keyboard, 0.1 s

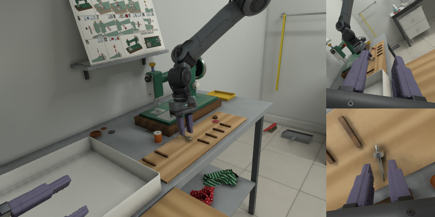R 57 407 789, 6 99 -11, -89 1 -46, 25. L -147 223 249, 68 0 73, 53 69 -49, 38. Base. Camera 449, -3 36 93, 100 7 0

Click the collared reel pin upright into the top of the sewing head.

R> f7 s1 k1 q1
